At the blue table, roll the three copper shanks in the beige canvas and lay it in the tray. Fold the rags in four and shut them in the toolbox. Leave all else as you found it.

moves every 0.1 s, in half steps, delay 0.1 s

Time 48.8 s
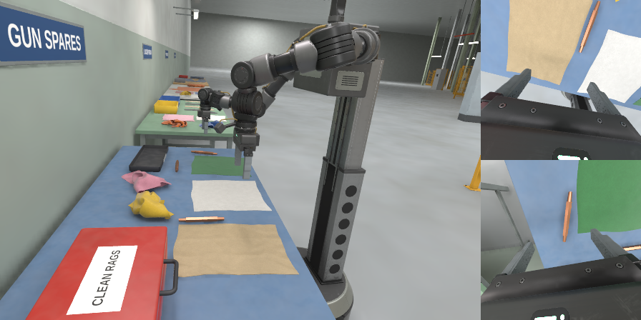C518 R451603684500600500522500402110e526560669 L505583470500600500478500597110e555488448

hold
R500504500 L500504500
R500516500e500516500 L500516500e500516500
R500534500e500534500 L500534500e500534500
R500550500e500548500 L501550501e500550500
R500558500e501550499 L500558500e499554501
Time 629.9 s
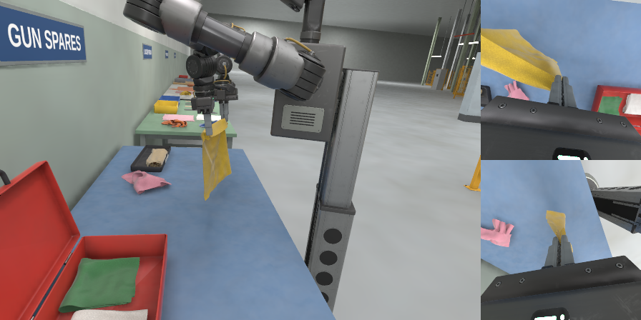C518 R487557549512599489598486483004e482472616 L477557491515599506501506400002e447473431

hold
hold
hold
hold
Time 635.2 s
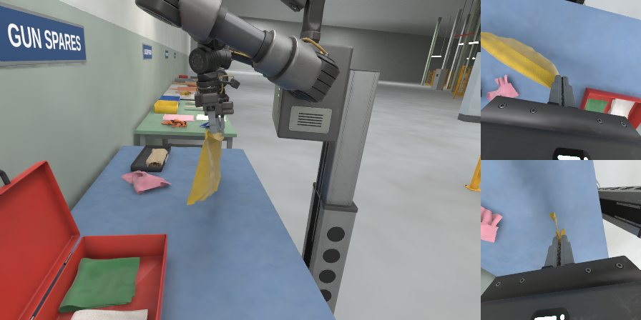C518 R482572535514599492599486499004e459484597 L481555476514599509518506402002e463471411

R501500501 B500500559
B500500545
B500500528
L500498506
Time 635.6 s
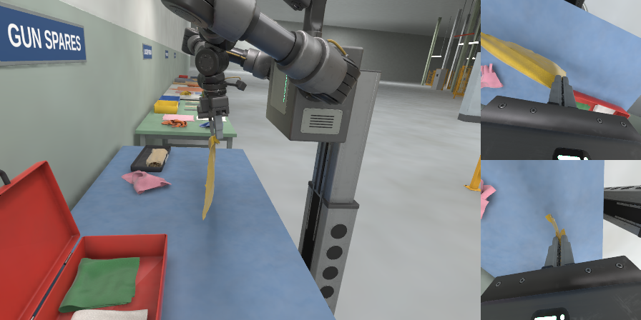C518 R479572523515599494598486513003e447484582 L487555464512599511532506405002e477471397

R500500506
hold
hold
hold
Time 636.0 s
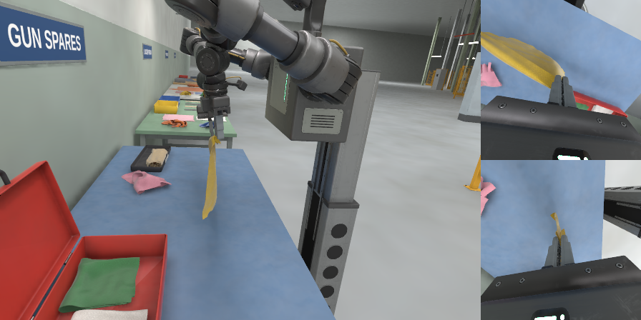C518 R478572524515599494598486513003e447484582 L486555465513599510532506405002e477471398

L500500497
hold
hold
hold
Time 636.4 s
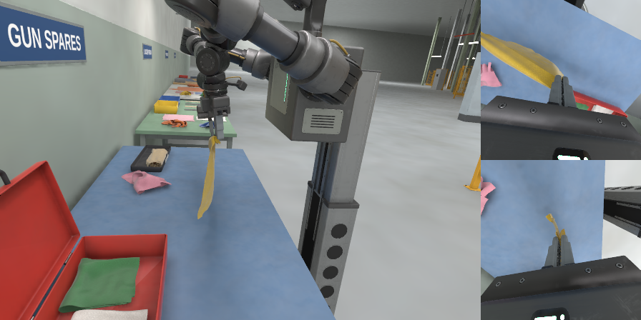C518 R478572524515599494598486513003e447484582 L486555465513599510532506405002e477471398

hold
hold
hold
hold
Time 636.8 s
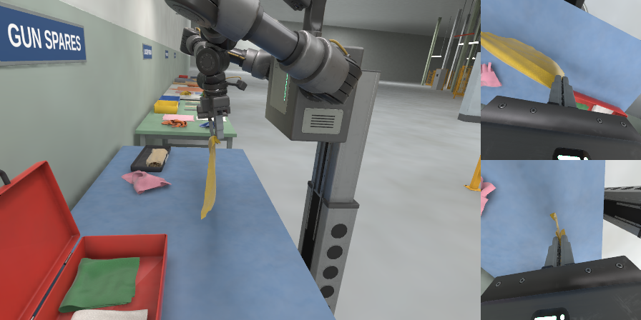C518 R479572524515599494598486513003e447484582 L486555465513599510532506405002e477471398

hold
hold
hold
hold
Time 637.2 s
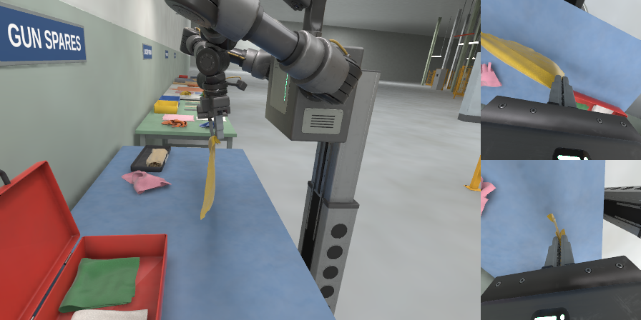C518 R478572524515599494598486513003e447484582 L486555465513599510532506405002e477471398

hold
hold
hold
hold
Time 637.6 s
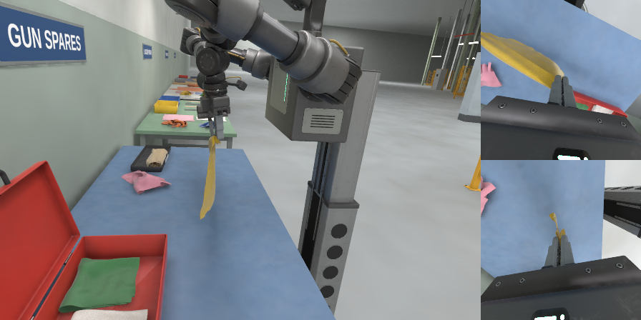C518 R479572524515599494598486513003e447484582 L486555465513599510532506405002e477471398

hold
hold
hold
hold
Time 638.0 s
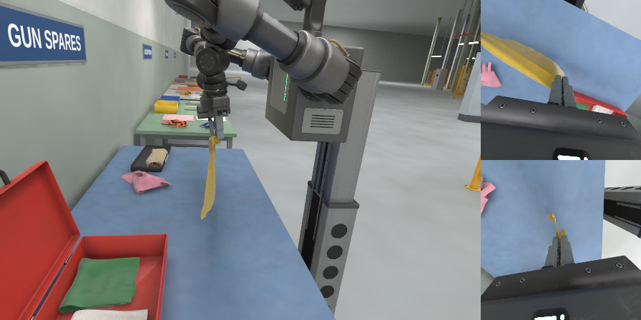C518 R479572524515599494598486513003e447484582 L486555465513599510532506405002e477471398

hold
hold
hold
R506512500 L506512500
R510528501 L510528501
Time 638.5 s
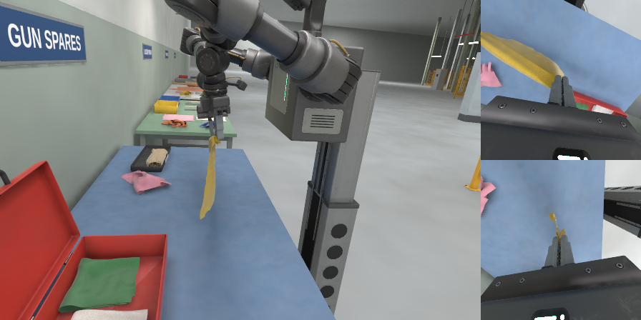C518 R479572524515599494598486513003e447485582 L486555465513599510532506405002e477471398

R511544500 L511544503
R506552500 L504550501
R493554499499498501500 L490554499
R483552498 L474552495500500503500
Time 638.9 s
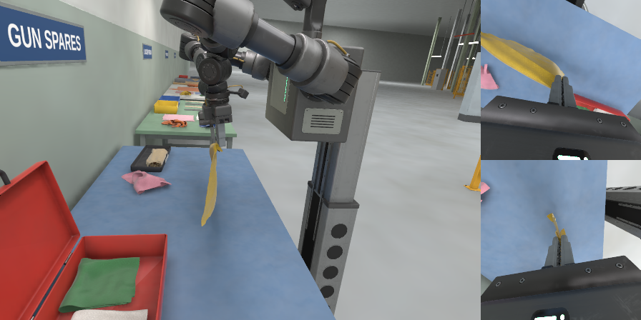C518 R480582524515599494598486513003e445494580 L487565465513599510531506405002e473479399

R473548496 L462550494
R467546496499500501500 L453546494
R466544495 L453546494500500503500
R467544496500500503500 L455548493
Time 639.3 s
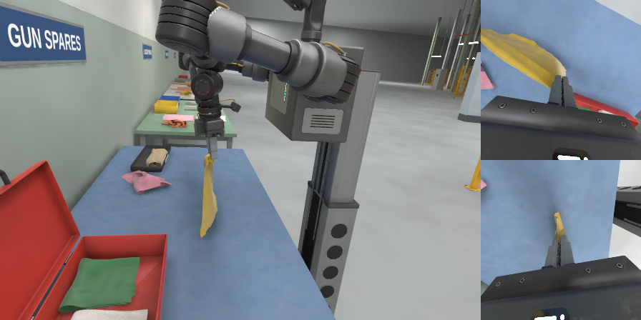C518 R475590523514599493598487514003e444502581 L480573464512599510531506405002e471488399

R470544496 L459548494
R470544496500500503500 L459546494e494530503
R469544495e500526497 L459544494
R467542496 L456544494500500503500
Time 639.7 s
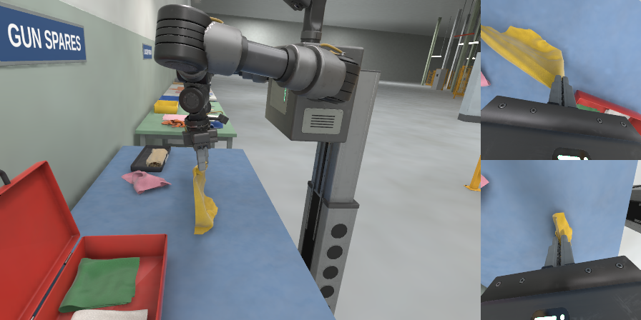C518 R469599522513599493598488514003e444508581 L472583463511599510531506405002e470494399

R467542496 L456544494
R467542496499500501500 L456546494
R466540495 L456546494
R466538495500500503500 L456544494
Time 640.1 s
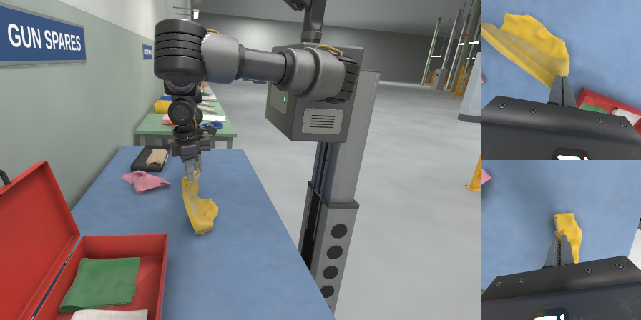C518 R462607521513599493598489514003e445514581 L463592462511599510531507405002e469501400

R467538496 L456544494
R469538495 L457544492500498503500
R469536495 L457544492
R469536495 L456542494
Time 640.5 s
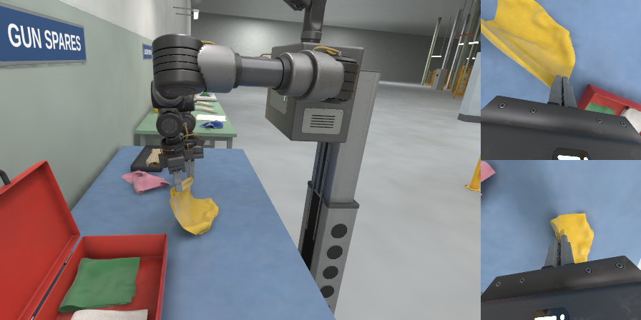C518 R455616520512599493599489513003e445518579 L454601460510599510531507405002e468507402

R467536496 L456542494499500501500
R467536496 L456544494
R467536496 L456544494
R469534495 L456544494
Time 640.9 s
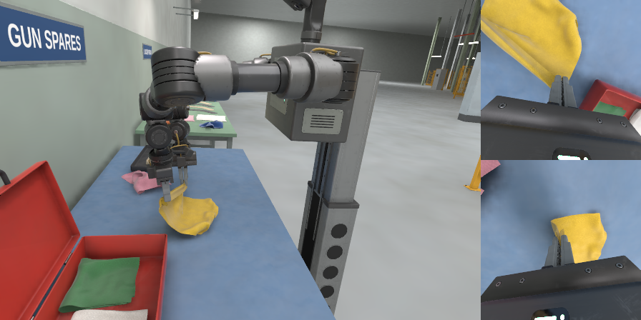C518 R449622520512599493599489513003e445523577 L446609459510599510531507405002e467512406

R467532496 L456544494
R469530498 L456542494
R469526498e501508482 L457542492
R470524496 L457544492
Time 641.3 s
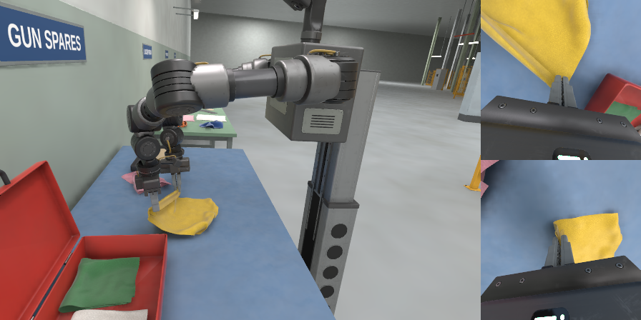C518 R442629519512599493599489513003e446526573 L437619458510599510531507405002e465518412

R469520495 L457546492
R469518495 L457546492
R469516498 L459546494
R470514499 L460544495
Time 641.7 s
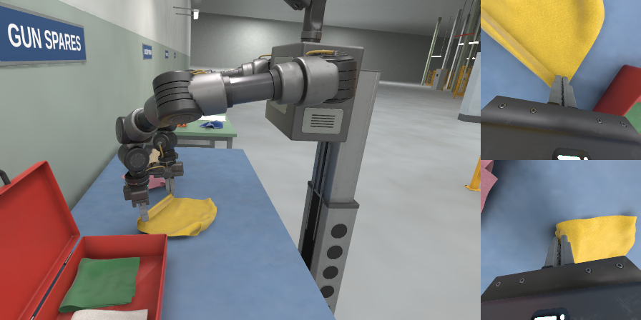C518 R437632518512599493599489513003e446528569 L429627457510599510531507405002e464525421

R476510499 L469538495
R483506498 L477526495
L489514495
L496504499
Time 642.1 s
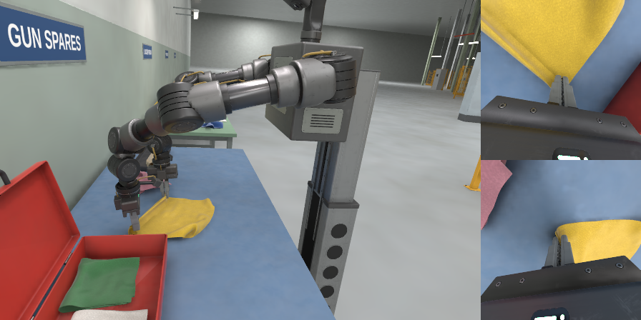C518 R432634517512599493599489513004e446529567 L424633456509599510531507405002e464530428

hold
hold
R503492503 L503486500
R503482503500500503500 L504470498499500501500
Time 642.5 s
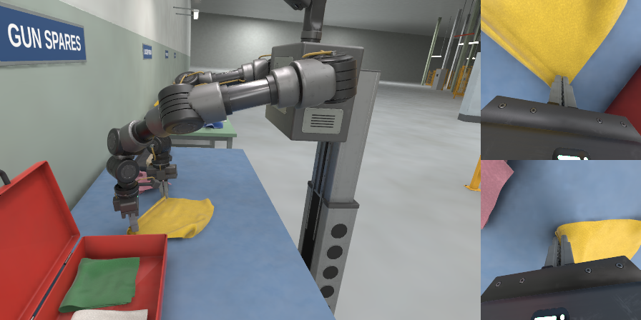C518 R432634517512599493599490513003e446529567 L424633457509599510531507405002e464530428

R504470501 L507448498500500503500
R504464501500500503500 L510436501499500504500
R504460501500500503500 L511430500499498504500
R503458500499500504500 L510430501499498504500e499442463
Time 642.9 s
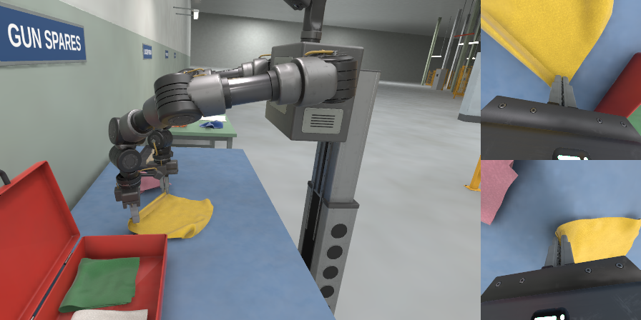C518 R433628517509599493599492513003e445525570 L425623457507599509531507405002e464521420

R499456501 L510430501
R496456502500500503500 L511430503499500501500
R492456500 L511428503500500503500
R489454497500500503500e494460500 L513428501
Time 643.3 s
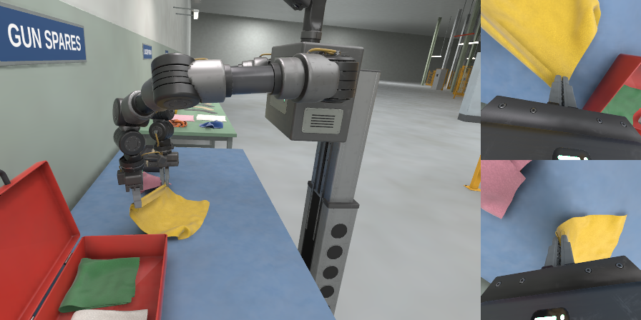C518 R432618517507599492599494513003e444519573 L427608457504599509531508405002e464511414

R486452497e496458502 L513428501
R484450496e496462499 L511430500499500501500
R483450498500500503500 L509430503
R483450498 L507432501499500501500
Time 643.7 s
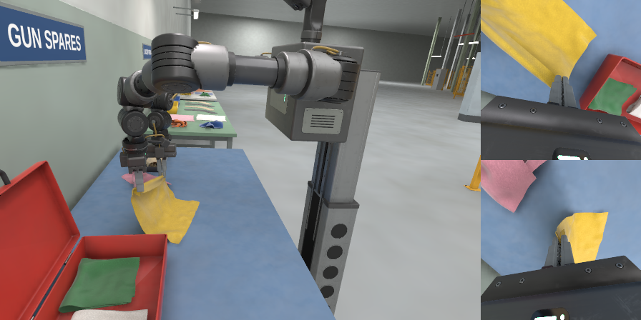C518 R429610517506600492599495513003e444512573 L429596457503600509531508405002e465502410

R484448499 L506432503
R487444499500498503500 L503432500500500503500
R489442497 L501432499
R489440497 L501430499
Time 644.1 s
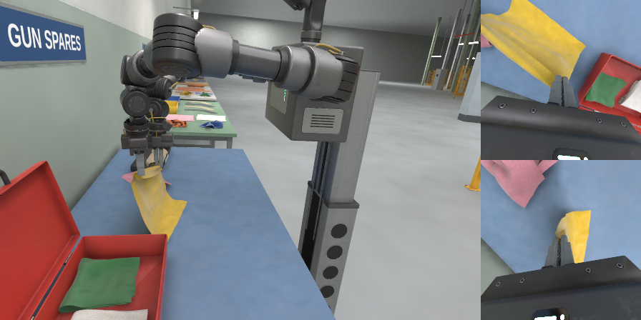C518 R426599516504600492599497514003e444505574 L429582457501600509531508405002e467493408

R489438497499500501500 L501430501500500500500
R489436497 L500432503499500501500e511448500
R487432499500500503500 L501432501500500503500e514434505
R489432500 L500432500e517432505
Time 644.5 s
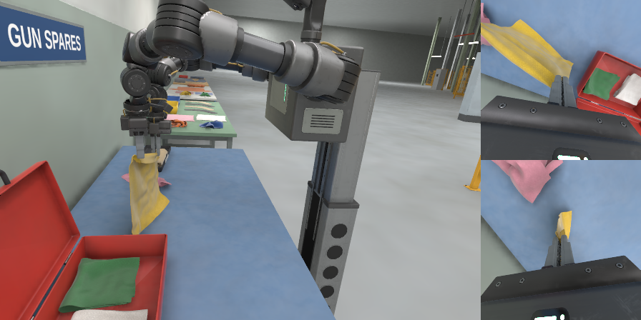C518 R424585516503600492599499513003e444497575 L429567458500600509530508405002e469483408

R489428497500500503500 L501430499
R491430497 L500432500499500501500
R491442497e508454500 L500446500
R493458499e507466498 L499460501e511466505
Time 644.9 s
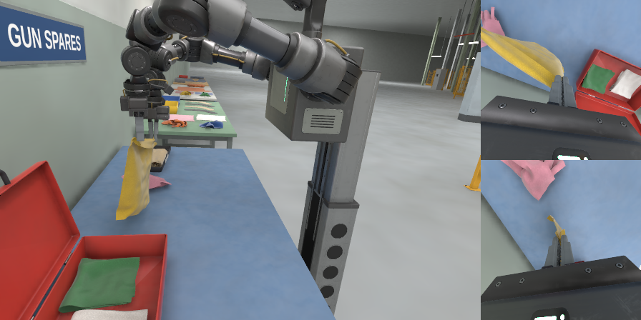C518 R422572516502600491599499513003e445488575 L430555457499600508530508405002e472473408

R494478500 L500480500e509478503
hold
R500500500
hold
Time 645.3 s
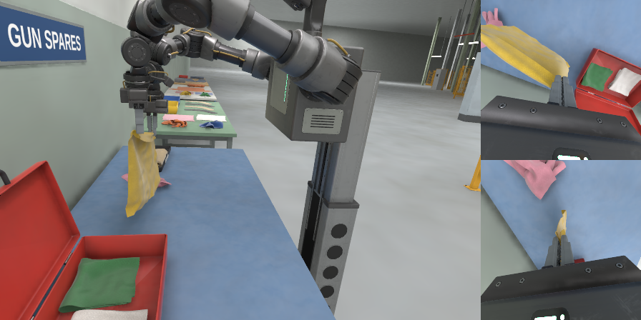C518 R421571516502600492599499513003e446486575 L429554457499600508530508405002e473470409

hold
hold
hold
hold
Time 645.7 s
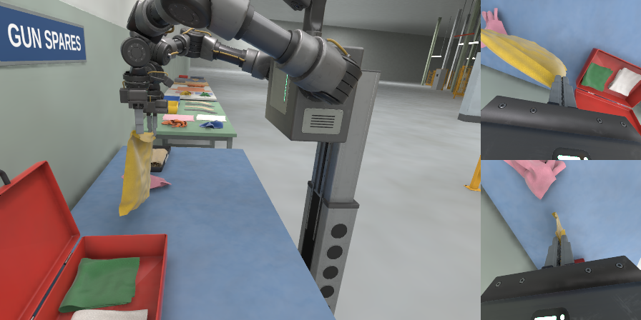C518 R421571516502600492599499513003e446486575 L429554457499600508530508405002e473470409

hold
hold
hold
R501500501500500503500
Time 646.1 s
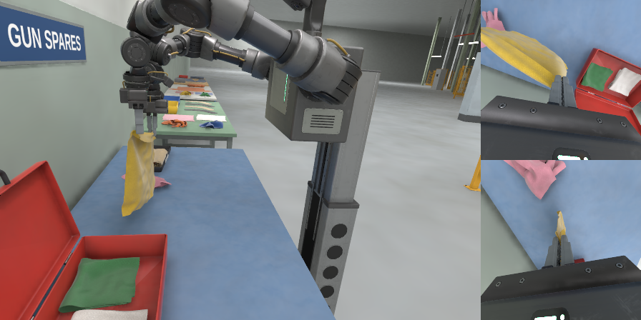C518 R421571516502600492599499513003e446486575 L429554457499600508530508405002e473470409

hold
R500498500
hold
hold
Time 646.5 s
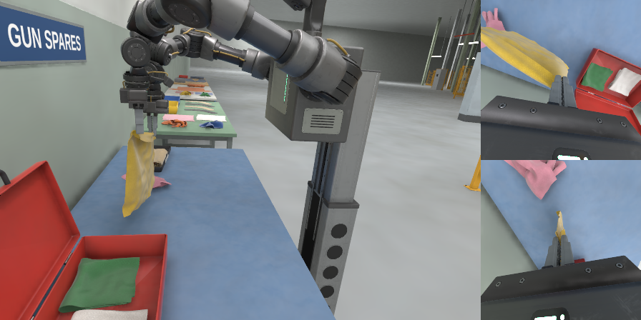C518 R421571516501600492599500513003e446486575 L429554457499600508530508405002e473470409

hold
hold
hold
hold
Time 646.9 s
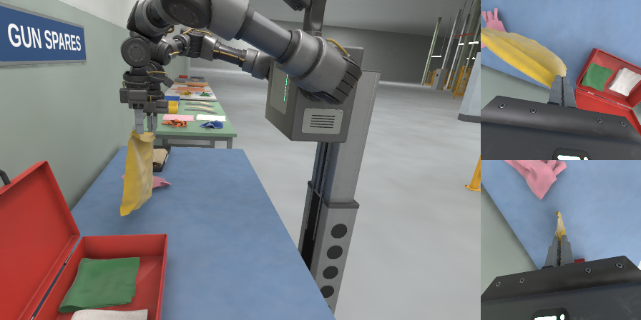C518 R421571516501600492599500513003e446486575 L429554457499600508530508405002e473470409

hold
hold
hold
hold
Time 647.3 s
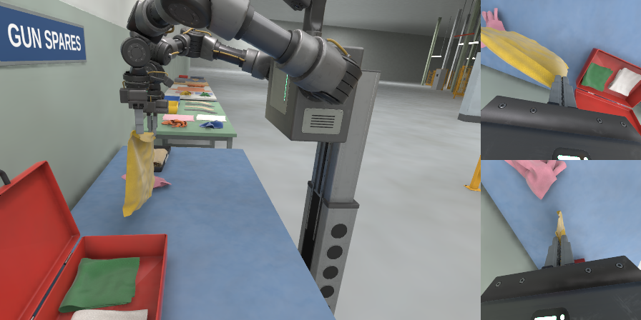C518 R421571516501600492599500513003e446486575 L429554457499600508530508405002e473470409

hold
hold
R503514500 L503514500501500501500
R506530500 L504530501
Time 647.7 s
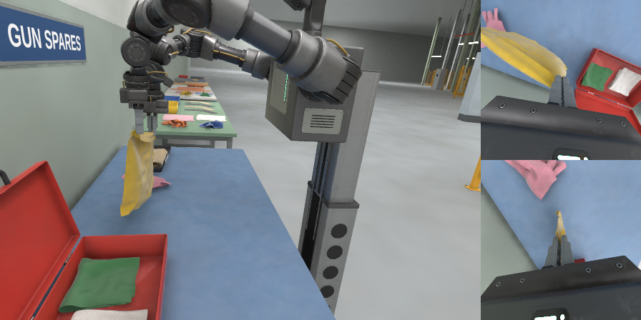C518 R422571516501600492599500513003e446486575 L430554458499600508530508405002e473471409

R513548501 L510546501
R517554500 L516552501
R526552502 L527552504
R531544505 L540546508
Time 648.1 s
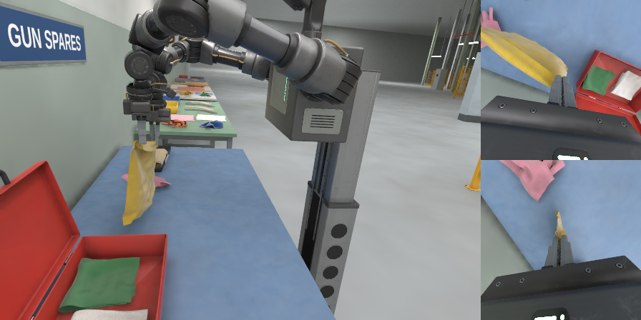C518 R425581516501600492599500513003e445493576 L432564458499600509530509405002e471477406

R538538506 L553542509
R541538506 L557538507
R541538506499500501500 L557540507
R538540506 L551542507501500501500
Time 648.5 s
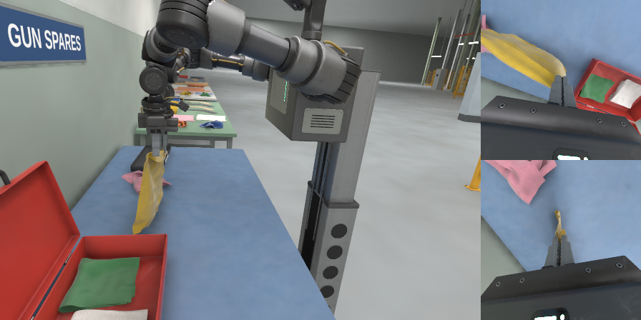C518 R433590517500600491599501513003e444498578 L444573459498600509530509405002e471482403

R537542505e500524506 L548544507e498522490
R537542505500500503500 L548544507500500503500
R535542503 L548544507
R537542505 L550546506
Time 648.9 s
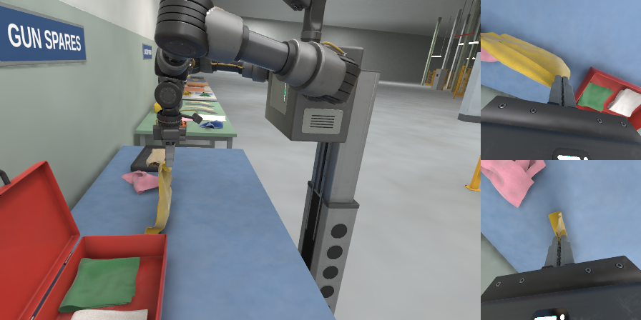C518 R439597518499600491599502513003e444503579 L452581461497600509530509405002e470487401

R536542506 L547546506
R534542505500500503500 L547546506500500503500
R534540505 L545546507
R534538505 L545546507
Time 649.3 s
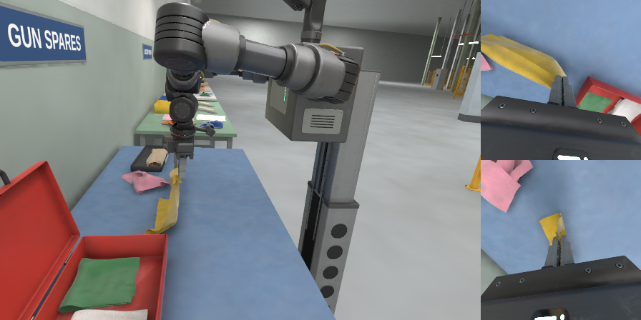C518 R446605519498600491599503513003e444510579 L461590462495600509530510405002e469494402

R534538505499498501500 L545546507499498501500
R533540504 L544546506
R531540505500500503500 L545548507
R531540505 L544548506501500501500
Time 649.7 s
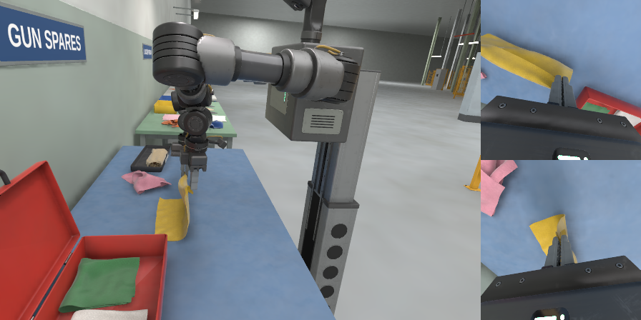C518 R452613520497600491599504513003e445517579 L470599463495600508530509405002e467502404

R530538504e503528494 L547550506e493544516
R533536504499500501500e504526493 L544548506
R531534505e506528494 L544548506499500501500
R531532505 L544546506
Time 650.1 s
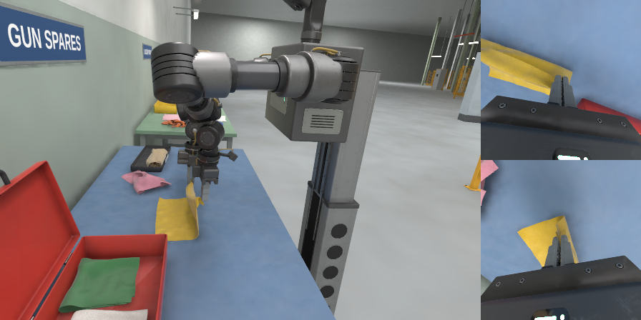C518 R459620520496599491599505513003e445522578 L479609464494599509530510405002e466511407

R531528505 L547546506
R534524505 L548546507
R540520505 L552546506
R540516505 L551546507
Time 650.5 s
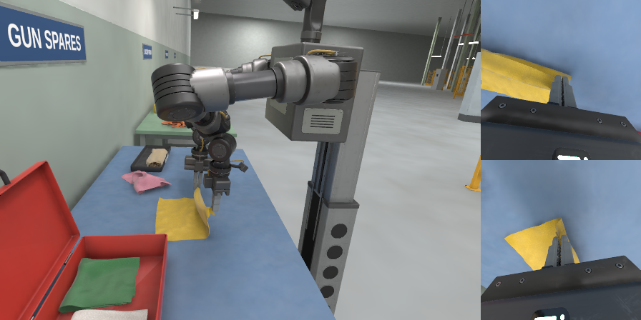C518 R465625521496599490599505513003e446528578 L488618466493599508530510405002e466522412

R527516504501500499500 L537548505501500499500
R507518501501500493500 L516552504501500493500
R484526499501500490500 L490554499503500489500
R470528496501500487500 L473550496503500486500
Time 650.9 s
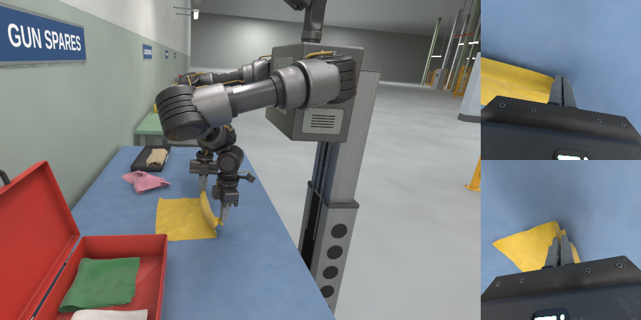C518 R467629522499600491599502513003e447531578 L492628467497600509530509405002e468532411

R469528495503500489500 L469540495503500489500
R474522495500500492500 L473526496503500491500
R487514499 L486512497
hold
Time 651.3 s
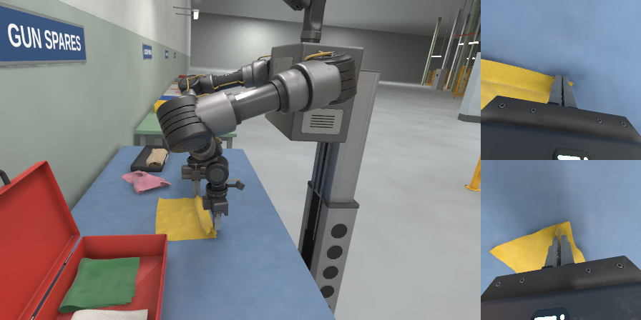C518 R462634521506599492599496513003e448533578 L487634466504599510531508405002e471534407

R500500500500498500500
hold
hold
R507498501 L509500503
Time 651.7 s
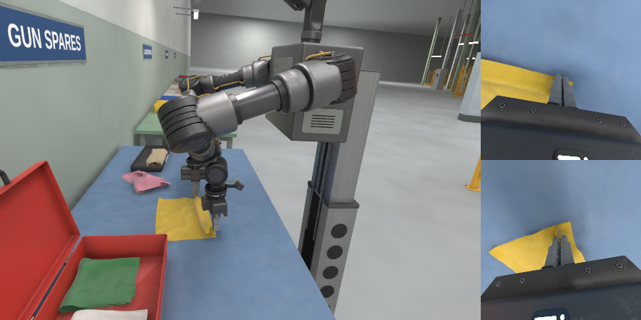C518 R462634521506599492599495514003e448533578 L487634466504599510531508405002e471534406

R516498504 L518498504
R528498508 L531498508e496504516
R534500508 L537498508
R538500509 L540500510
